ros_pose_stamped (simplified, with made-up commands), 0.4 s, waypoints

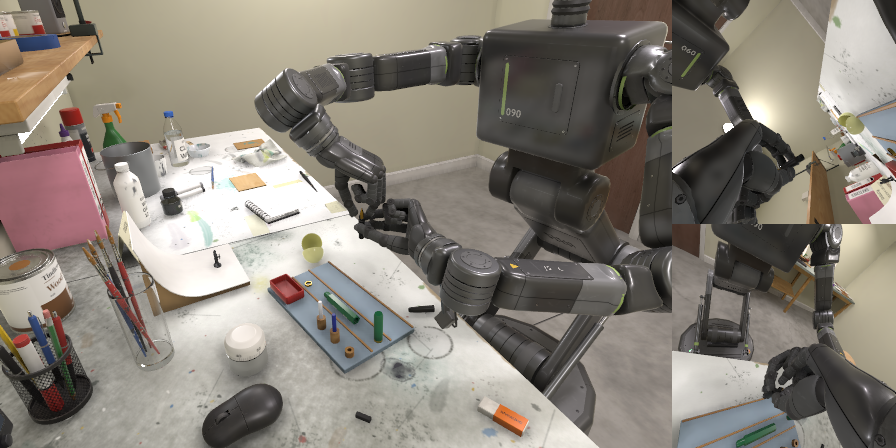R 509 -27 189, -5 -2 -100, -79 61 3, 5, tips 15 32 125, 16 61 126, 6 44 74, -9 40 66, -21 39 59. L 505 -24 158, 50 -87 2, 86 50 -7, 6, tips 15 -35 124, 24 -56 126, 7 -56 125, -11 -43 56, -22 -42 51. Base. Camera 898 478 511, -48 -73 -48, -82 57 -4
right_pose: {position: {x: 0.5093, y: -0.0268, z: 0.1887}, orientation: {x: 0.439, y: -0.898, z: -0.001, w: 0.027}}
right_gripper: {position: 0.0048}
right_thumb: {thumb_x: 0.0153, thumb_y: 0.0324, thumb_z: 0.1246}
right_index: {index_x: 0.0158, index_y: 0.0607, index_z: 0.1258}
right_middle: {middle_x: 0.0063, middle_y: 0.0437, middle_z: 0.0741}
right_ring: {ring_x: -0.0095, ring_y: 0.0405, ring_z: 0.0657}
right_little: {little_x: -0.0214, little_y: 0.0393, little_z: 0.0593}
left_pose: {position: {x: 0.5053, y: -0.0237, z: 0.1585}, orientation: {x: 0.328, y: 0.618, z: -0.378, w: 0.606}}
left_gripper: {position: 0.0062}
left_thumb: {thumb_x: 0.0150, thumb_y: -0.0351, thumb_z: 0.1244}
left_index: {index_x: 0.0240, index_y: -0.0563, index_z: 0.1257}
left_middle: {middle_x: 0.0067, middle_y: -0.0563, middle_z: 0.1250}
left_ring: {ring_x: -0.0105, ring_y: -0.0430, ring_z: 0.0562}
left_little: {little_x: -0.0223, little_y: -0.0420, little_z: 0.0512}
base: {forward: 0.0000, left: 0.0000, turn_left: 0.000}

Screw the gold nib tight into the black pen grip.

right_pose: {position: {x: 0.5097, y: -0.0279, z: 0.1884}, orientation: {x: 0.438, y: -0.899, z: 0.003, w: 0.027}}
right_gripper: {position: 0.0019}
right_thumb: {thumb_x: 0.0153, thumb_y: 0.0359, thumb_z: 0.1247}
right_index: {index_x: 0.0163, index_y: 0.0567, index_z: 0.1258}
right_middle: {middle_x: 0.0063, middle_y: 0.0437, middle_z: 0.0743}
right_ring: {ring_x: -0.0095, ring_y: 0.0406, ring_z: 0.0657}
right_little: {little_x: -0.0212, little_y: 0.0385, little_z: 0.0586}
left_pose: {position: {x: 0.5052, y: -0.0245, z: 0.1583}, orientation: {x: 0.329, y: 0.618, z: -0.378, w: 0.606}}
left_gripper: {position: 0.0000}
left_thumb: {thumb_x: 0.0161, thumb_y: -0.0501, thumb_z: 0.1198}
left_index: {index_x: 0.0221, index_y: -0.0488, index_z: 0.1224}
left_middle: {middle_x: 0.0060, middle_y: -0.0487, middle_z: 0.1215}
left_ring: {ring_x: -0.0107, ring_y: -0.0431, ring_z: 0.0559}
left_little: {little_x: -0.0219, little_y: -0.0420, little_z: 0.0512}
base: {forward: 0.0000, left: 0.0001, turn_left: 0.000}
